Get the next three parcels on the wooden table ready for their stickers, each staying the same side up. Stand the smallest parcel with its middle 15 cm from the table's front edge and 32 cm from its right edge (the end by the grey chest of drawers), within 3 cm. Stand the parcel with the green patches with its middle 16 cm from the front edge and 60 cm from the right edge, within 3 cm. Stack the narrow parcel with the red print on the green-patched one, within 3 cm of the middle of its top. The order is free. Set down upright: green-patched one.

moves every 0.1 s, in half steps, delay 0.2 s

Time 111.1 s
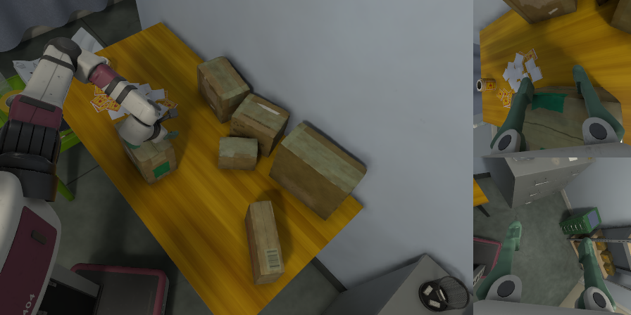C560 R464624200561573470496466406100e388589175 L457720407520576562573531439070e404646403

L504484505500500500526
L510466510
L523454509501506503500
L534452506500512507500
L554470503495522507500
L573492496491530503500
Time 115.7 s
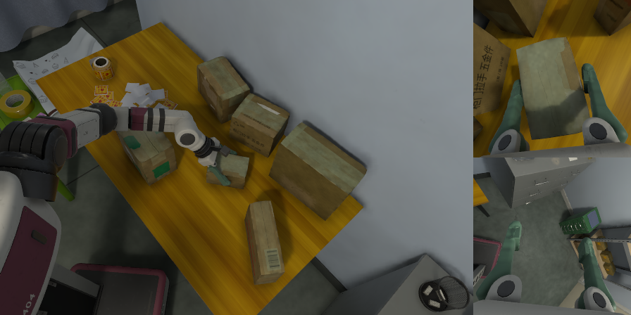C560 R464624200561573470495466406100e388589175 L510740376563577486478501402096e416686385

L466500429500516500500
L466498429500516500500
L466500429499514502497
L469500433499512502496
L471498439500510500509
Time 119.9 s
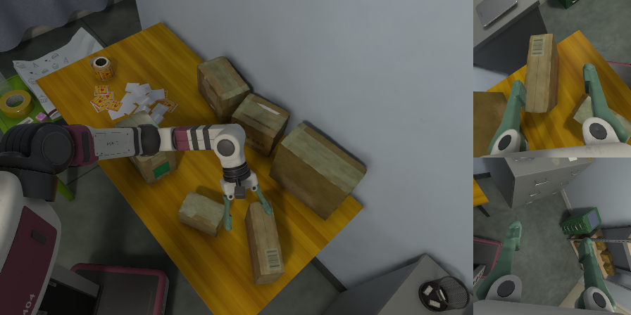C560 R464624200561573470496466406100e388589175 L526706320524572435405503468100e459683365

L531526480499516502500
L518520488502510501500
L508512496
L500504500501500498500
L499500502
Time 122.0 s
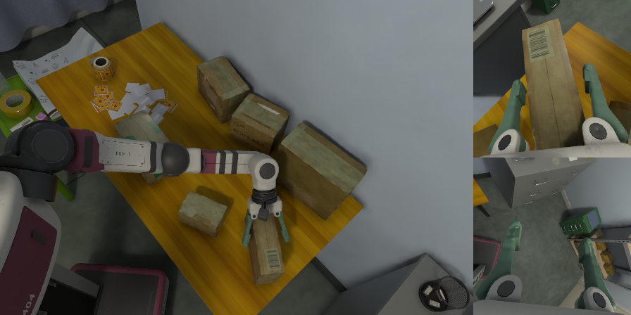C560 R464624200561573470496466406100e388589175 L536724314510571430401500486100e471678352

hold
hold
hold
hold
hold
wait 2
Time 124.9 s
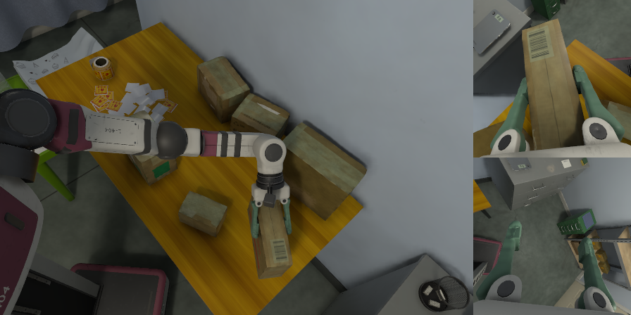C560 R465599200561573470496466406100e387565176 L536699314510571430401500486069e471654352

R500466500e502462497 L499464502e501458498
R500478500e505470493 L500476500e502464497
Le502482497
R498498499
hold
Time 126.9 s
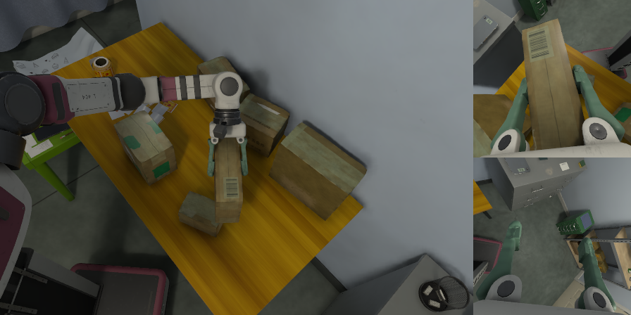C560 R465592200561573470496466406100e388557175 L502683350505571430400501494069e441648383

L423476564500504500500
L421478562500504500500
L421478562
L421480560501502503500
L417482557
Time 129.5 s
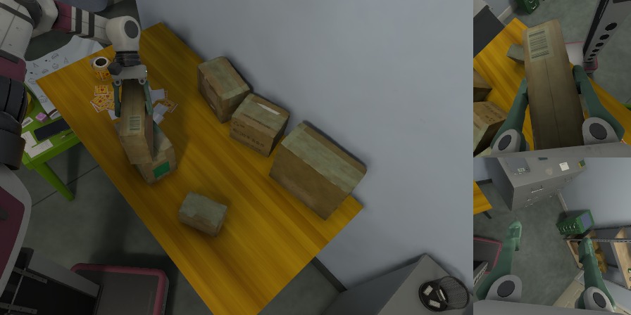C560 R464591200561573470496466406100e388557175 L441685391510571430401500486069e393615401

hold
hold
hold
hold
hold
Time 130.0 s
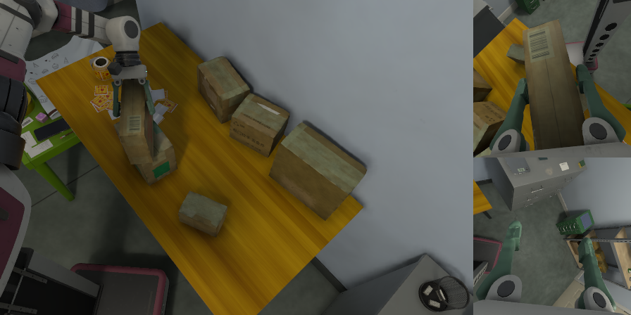C560 R464591200561573470496466406100e388557175 L441685390510571430401500486088e393615401

hold
hold
L500492500
L500478500
L499462502
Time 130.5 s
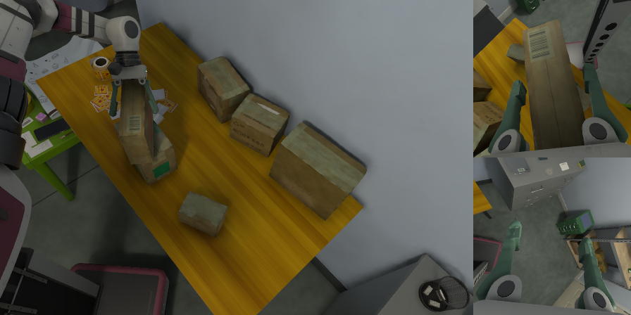C560 R464591200561573470496466406100e388557175 L441684391510571430401500486099e393614401

L499450502
L503448514
L505454539
L507458565
L505460581
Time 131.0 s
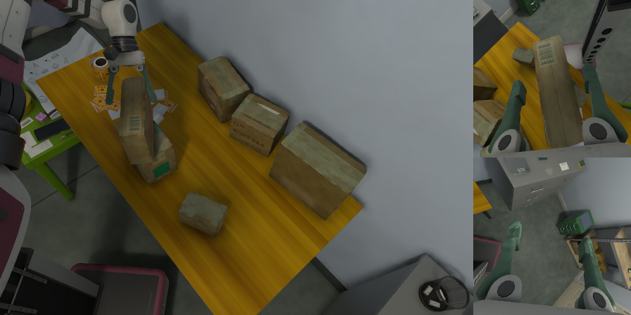C560 R464592200561573470495466406100e388557175 L441672395509571430401500486099e400596403

L502466579500500500500
L499474565
L500482546
L502488526
L502492511497500501500
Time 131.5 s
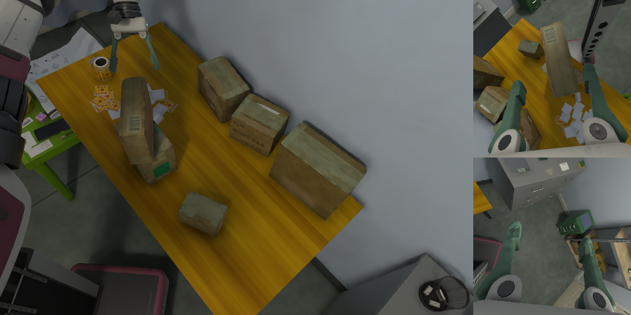C560 R464591201561573470496466406100e388557175 L442663414510571431401501487099e404610404

hold
hold
hold
hold
hold
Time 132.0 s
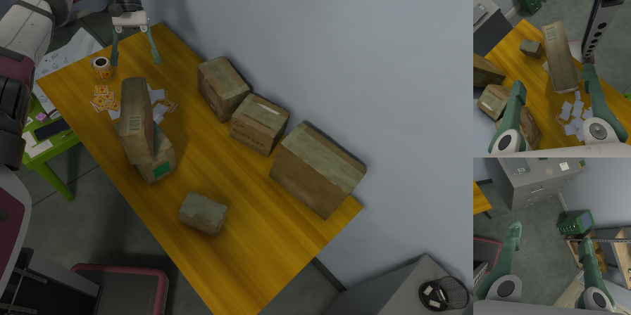C560 R464591200561573470496466406100e388557175 L443662415510571430401500487099e407612404

hold
hold
hold
hold
hold
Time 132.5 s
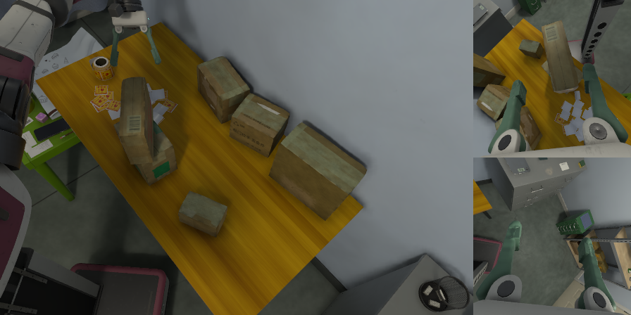C560 R464591200561573470496466406100e388557175 L443662415510571430401500487099e407613404

hold
hold
hold
hold
hold
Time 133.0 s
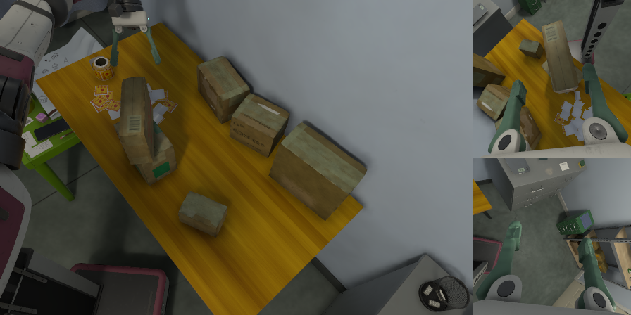C560 R464591200561573470496466406100e388557175 L443662415510570430401500487099e407613404

hold
hold
hold
hold
hold
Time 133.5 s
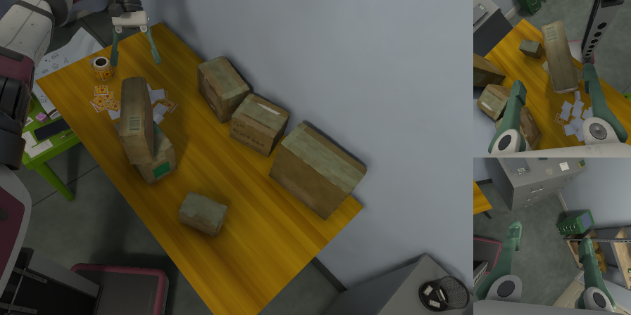C560 R464591200561573470496466406100e388557175 L443662415510570430401500487099e407613404

done
